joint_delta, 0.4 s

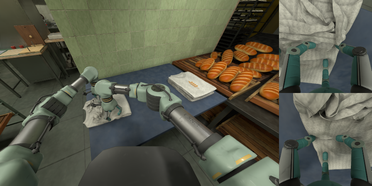R joints 82 -18 -95 56 116 -100 124, 484 186 25, 0 0 -100, 95 -33 0, 63, tips 0 -40 147, 34 21 147, -34 19 147. L joints 69 31 -59 60 105 -120 -46, 622 302 26, 0 0 -100, 33 94 0, 61, tips 0 39 147, 33 -19 147, -34 -19 147. Torso joints 323. Base. Head 0 42. Camera 110 3 564, 74 0 -67, 0 -100 0

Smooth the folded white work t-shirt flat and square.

R502536497551499503515501t500501500i500501500m500501499 L502484493507501498524502t500500500i500499500m498499500 B500500500
